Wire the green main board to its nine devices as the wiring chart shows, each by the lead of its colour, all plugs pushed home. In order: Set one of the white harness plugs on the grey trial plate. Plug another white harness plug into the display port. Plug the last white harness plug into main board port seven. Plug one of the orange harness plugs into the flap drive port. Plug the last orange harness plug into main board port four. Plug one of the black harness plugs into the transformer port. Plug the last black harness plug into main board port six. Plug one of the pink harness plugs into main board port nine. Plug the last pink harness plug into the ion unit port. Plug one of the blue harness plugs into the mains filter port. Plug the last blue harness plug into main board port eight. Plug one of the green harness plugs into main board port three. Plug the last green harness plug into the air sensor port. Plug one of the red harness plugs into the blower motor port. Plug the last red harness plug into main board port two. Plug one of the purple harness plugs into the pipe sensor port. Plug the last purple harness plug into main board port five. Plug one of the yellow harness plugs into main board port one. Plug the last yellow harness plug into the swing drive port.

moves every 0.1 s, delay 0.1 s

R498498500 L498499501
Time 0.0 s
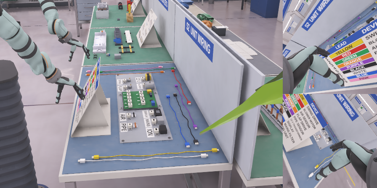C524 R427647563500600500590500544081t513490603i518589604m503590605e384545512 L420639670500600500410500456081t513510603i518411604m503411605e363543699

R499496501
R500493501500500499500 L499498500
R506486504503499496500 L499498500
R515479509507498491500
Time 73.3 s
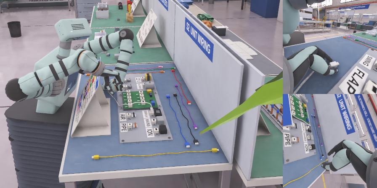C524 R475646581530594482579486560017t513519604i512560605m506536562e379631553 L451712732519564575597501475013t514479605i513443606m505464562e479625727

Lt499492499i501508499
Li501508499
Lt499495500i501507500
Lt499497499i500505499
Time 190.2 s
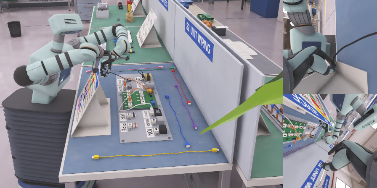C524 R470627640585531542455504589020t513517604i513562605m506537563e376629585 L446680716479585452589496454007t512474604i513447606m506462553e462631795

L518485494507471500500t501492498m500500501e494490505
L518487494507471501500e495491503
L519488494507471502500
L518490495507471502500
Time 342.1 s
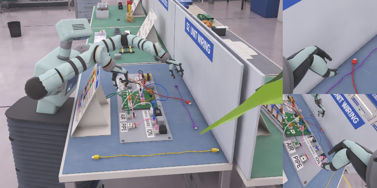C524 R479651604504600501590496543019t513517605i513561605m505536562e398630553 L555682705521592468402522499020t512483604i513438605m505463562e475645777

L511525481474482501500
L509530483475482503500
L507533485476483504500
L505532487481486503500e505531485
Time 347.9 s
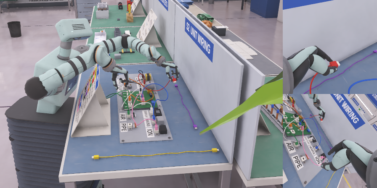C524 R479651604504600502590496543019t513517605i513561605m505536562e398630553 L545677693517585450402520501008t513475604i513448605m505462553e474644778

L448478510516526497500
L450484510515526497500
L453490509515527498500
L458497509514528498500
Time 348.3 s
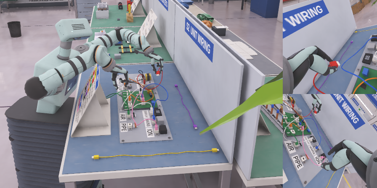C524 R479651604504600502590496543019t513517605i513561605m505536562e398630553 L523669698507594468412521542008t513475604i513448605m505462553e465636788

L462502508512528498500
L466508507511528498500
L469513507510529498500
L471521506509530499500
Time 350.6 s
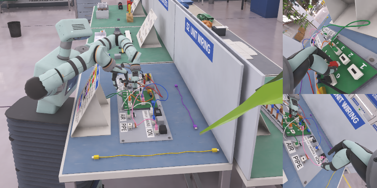C524 R479651604504600501590496543019t513517605i513561605m505536562e398630553 L491702705500600500491500600009t514476604i513447605m505462554e461647794

L492501499499500500500
L491497499
L491495500
L491495500
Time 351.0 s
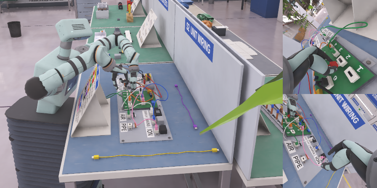C524 R479651604504600501590496543019t513517605i513561605m505536562e398630553 L488703704500600500491500600009t514476604i513447605m505462554e461647795

L491496500
L493498500t499494498i501507498m500500501
hold
L498498500
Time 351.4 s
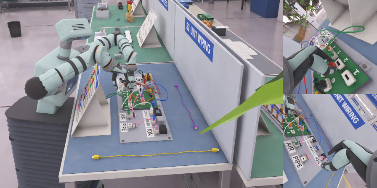C524 R479651604504600501590496543019t513517605i513561605m505536562e398630553 L485701704500600499491501600009t514476604i513447605m505462554e460646796

hold
L498496500
L498494500
L499493500
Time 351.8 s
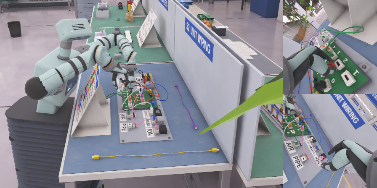C524 R479651604504600501590496543019t513517605i513561605m505536562e398630553 L484701704500600499491501600008t512476604i513447605m505462554e460646796

L498494500
L494496500
L491498500
L493498500
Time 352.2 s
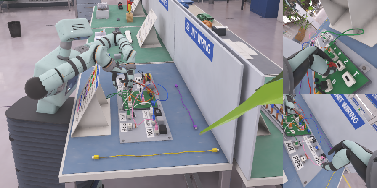C524 R479651604504600501590496543019t513517605i513561605m505536562e398630553 L483699704500600500491500600008t512476604i513447605m505462554e459645796

L496499500
L498499500
hold
hold
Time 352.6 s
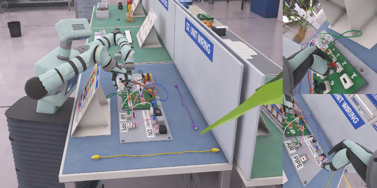C524 R479651604504600501590496543019t513517605i513561605m505536562e398630553 L482699704500600499491501600008t512476604i513447605m505462554e459645796

hold
hold
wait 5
L499499499501500498500
L498499499501500495500
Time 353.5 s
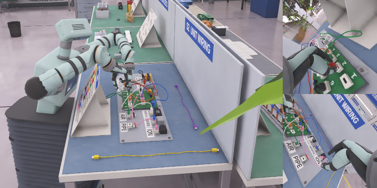C524 R479651604504600501590496543019t513517605i513561605m505536562e398630553 L482699704500600499491501600008t512476604i513447605m505462554e459645796

L497499499500500494500
L497500499500500494500
L498501500
L499502500
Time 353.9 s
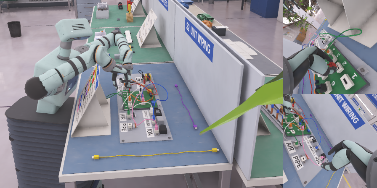C524 R479651604504600501590496543019t513517605i513561605m505536562e398630553 L481699703508600500491500600008t512476604i513447605m505462554e459645796

L499502500
L499502500
Lt501493499i501507498
Lt501492499i501508498
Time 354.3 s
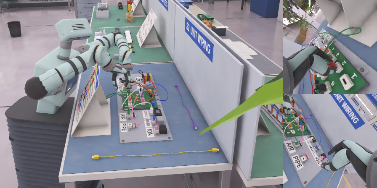C524 R479651604504600501590496543019t513517605i513561605m505536562e398630553 L481701703509600501491500600008t512476604i513448605m505462554e459645796

Lt501490498i501510497m500500499
Lt501489497i502511497
Lt501487496i502512496
Lt501486496i502513496m500500499
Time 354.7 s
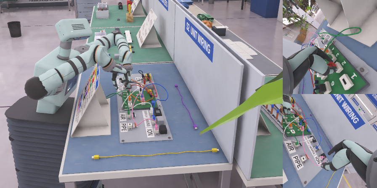C524 R479651604504600501590496543019t513517605i513561605m505536562e398630553 L481701703509600501491500600008t512476604i513448605m505462554e459645796

hold
hold
hold
L500501501t503480493i504520492m500500501
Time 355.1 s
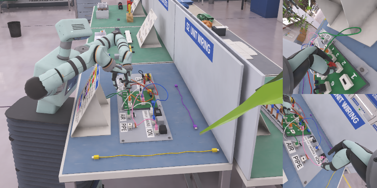C524 R479651604504600501590496543019t513517605i513561605m505536562e398630553 L481701703509600501491500600007t512475604i513448605m505462553e459645796

L499503501t504469486i506530484
L499505501500502500500t505466483i505533481
L499505500500507500500
L500505500500507500500m500500499
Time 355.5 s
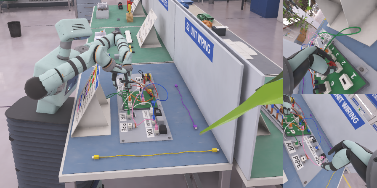C524 R479651604504600501590496543019t513517605i513561605m505536562e398630553 L481701703509600500492500600006t513474604i515449605m505462553e459645796

L502505501500499500500t504466483
L502505502500492500500i507533481
L500505502500489500500
L498504502500492500500
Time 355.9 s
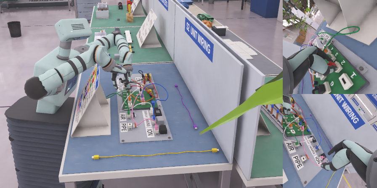C524 R479651604504600501590496543019t513517605i513561605m505536562e398630553 L481702703509600500492500600006t514474604i513449605m505462553e459646796

L497503501500501500500
L498503501500507500500
L500504501500507500500
L501504500
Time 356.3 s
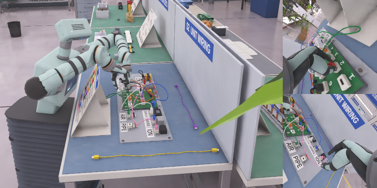C524 R479651604504600501590496543019t513517605i513561605m505536562e398630553 L481703703509600500490501600006t512474604i513449605m505462552e459646797

L501504501501500501500
L501505501501498501500
L501505501500498500500
L500505501
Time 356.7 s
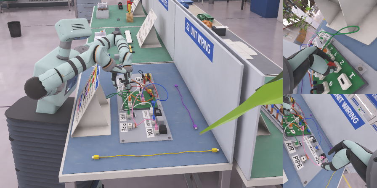C524 R479651604504600501590496543019t513517605i513561605m505536562e398630553 L481703703509600501492500600006t513475604i513449605m505462552e459646796

hold
hold
L500499501t505467484i507531483m500500501
Lt503479492i504519492m500500503
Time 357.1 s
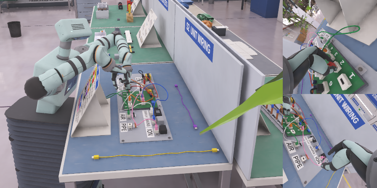C524 R479651604504600501590496543019t513517605i513561605m505536562e398630553 L481703703509600500491501600006t512475604i513449605m505462552e459646796

L500500501t501498499i501500499m500502505
L499496501t499508500i498490500m500500507
L498483500501499500500t499511501i493482502m500500506
L501467500501497499500t500511501i495483501m500500506
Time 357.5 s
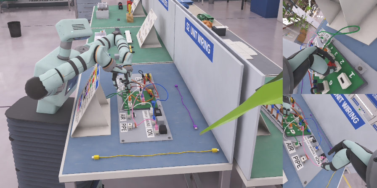C524 R479651604504600501590496543019t513517605i513561605m505536562e398630553 L481702704509600500491500600005t513475604i517451604m505464557e459646797

L508453502503493499500t500505500i496492500
L516446506506487498500t500501500i498499500m500500502
L530452511510479496500t500499500i500503500
L543463515512474494500
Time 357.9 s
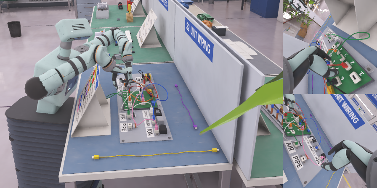C524 R479651604504600501590496542019t513517605i513561605m505536562e398630553 L485684705510599507480496598022t513484604i512435605m505464563e457638796

L552477518513472492500
L557489520514472490500
L559499522514472488500
L558507522513472486500e520499476
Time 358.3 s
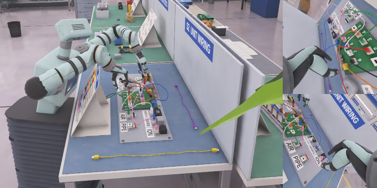C524 R479651604504600501590496542019t513517605i513561605m505536562e398630553 L507673714513595530442483580020t513483605i512438605m505463563e463632788

L557514523513473485500
L556520524512473486500
L554526523511472486500
L552531523511471487500
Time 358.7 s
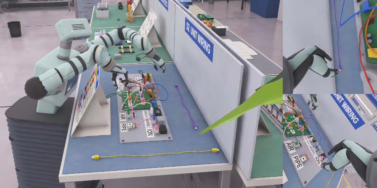C524 R479651604504600501590496542019t513517605i513561605m505536562e398630553 L532678724512585552412485545020t513483605i513438605m505463563e472633778

L548537523511471488500
L541541522510473490500
L528537517507481493500
L514529512504490495500
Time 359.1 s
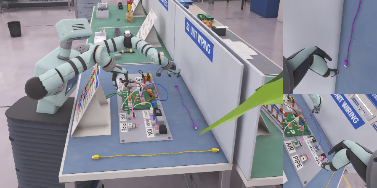C524 R479651604504600501590496542019t513517605i513561605m505536562e398630553 L553693734497575566400495501020t513483605i513438605m505463563e482643761

L505517508502496497500
L500507504
L499502502
hold
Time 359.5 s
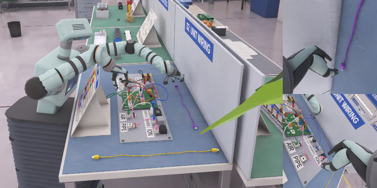C524 R479651604504600501590496543019t513517605i513561605m505536562e398630553 L557702738493573569400499491020t513483605i513438605m505463563e484649756

hold
hold
hold
hold
L498507505501500500500t500497500i500503500
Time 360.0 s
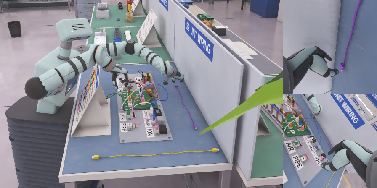C524 R479651604504600501590496543019t513517605i513561605m505536562e398630553 L557702738494572569400499492020t513483605i513438605m505463563e484650756

L497515509503500499500t501489498i501511498m500500498
L497517511t500496499i500504499m500500499
L497516512t500501500i500499500e500506502
L498512510m500500501
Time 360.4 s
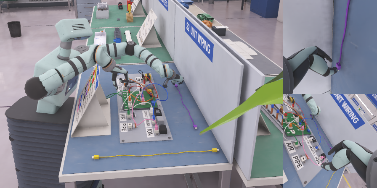C524 R479651604504600501590496543019t513517605i513561605m505536562e398630553 L557708741494571571400500492010t513477604i513445604m506463561e484652758

L498507506
L498503503
hold
hold
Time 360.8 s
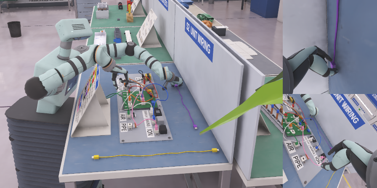C524 R479651604504600501590496543019t513517605i513561605m505536562e398630553 L556712744494571571400501492016t512481604i513441605m506463562e484653759

hold
Lt501495500i500504500
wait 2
Lt501495500i500504500
Li500504500
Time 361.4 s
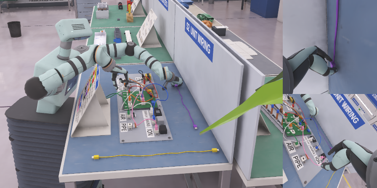C524 R479651604504600501590496543019t513517605i513561605m505536562e398630553 L556712744494571571400500492012t512478604i513443605m506463562e484653759

Lt500496500i500504500
Lt501495500i501505500
Lt501495500i501505500
Lt501495500i501506500
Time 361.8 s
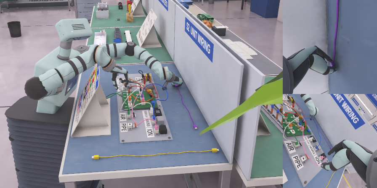C524 R479651604504600501590496543019t513517605i513561605m505536562e398630553 L556712744494570571400501492006t512474605i513446606m506463562e484653759

Lt501498499i501504499
Lt501494498i501508497m500500499
Lt501490496i502512495m500500497
Lt501488496i502513495
Li502512496m500500497
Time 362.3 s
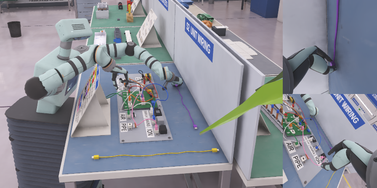C524 R479651604504600501590496543019t513517605i513561605m505536562e398630553 L556712744494570571400501492004t512473604i513448605m506463561e484653759

Lm500500497
hold
hold
R496487489500504501500 L498486497497500502500m500500497
R492476478499508501500 L495472491494502503500
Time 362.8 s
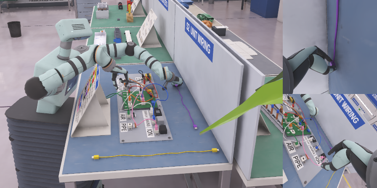C524 R479650603504600501591496542019t513517605i513561605m505536562e398630553 L556711743494571570400500492004t512472604i513448605m506463557e484653759

R488472474498507499500 L491460479488505505500t501492498i501508498
R487474476497503497500 L486456468483507508500t501494498i501507498m500500498
R491484486498501497500 L483459460480510509500t501492498i501508498
L482464456478514509500t501491497i501510497m500499498
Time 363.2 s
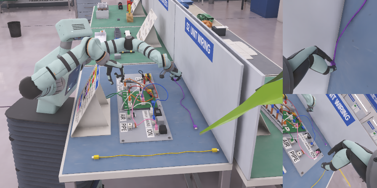C524 R474639592506600499594495535019t513517605i513561605m505536562e393629553 L552695732493583556400490501004t512472604i513448605m506463554e482645762

L481469453477516508500t502490497i502511497
R500499501 L479473452478518506500t502488496i502512496
L477476451480520503500
L476477451481522501500e499499502
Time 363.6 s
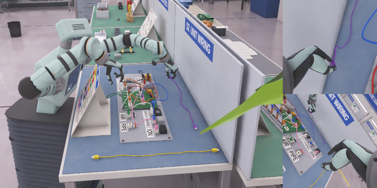C524 R475639592507600498594494534019t513517605i513561605m505536562e392629553 L544683710495596528406486531004t513472604i513449605m506462553e480640765

L474480450482523500500t501489497
L473482449484524498500
L472485450486526497500
L471486450487526496500
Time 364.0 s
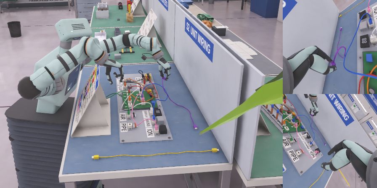C524 R474639592507600498594494534019t513517605i513561605m505536562e392629553 L533675687503600505423499564004t513472604i513449605m506462553e480640766

L469488450489526494500
L467490450491527493500
L466492450493527493500
L465494451495526493500
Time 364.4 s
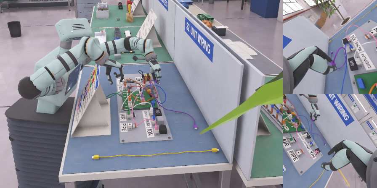C524 R474639592507600498594494534019t513517605i513561605m505536562e392629553 L520671664511599489455515588004t513472604i513449605m506462553e483645760

L463496452497525493500
L461498453499523494500
L460502454501520495500
L460506456503517497500t500492498i501508498
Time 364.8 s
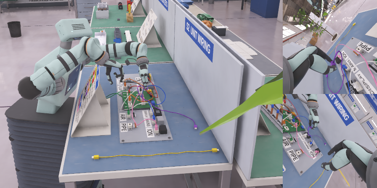C524 R474639592507600498594494534019t513517605i513561605m505536562e392629553 L504670643515597482490519598004t513472604i513449605m506462553e486648746

L459511459506512499500t500493498i501506498
L459517462508507502500t500492498i501508498
L462527467508500505500t501490497i502509497
L466537473507494507500t501489497i502510497
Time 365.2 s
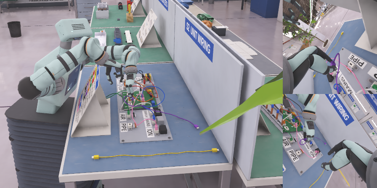C524 R474639592507600498594494534019t513517605i513561605m505536562e392629553 L489675626513599489506511599005t512473604i513448605m506462553e485648726

L475547481506491507500t501488496i502512496e494513474
L485551489504490506500
L493542496502493504500
L497529500
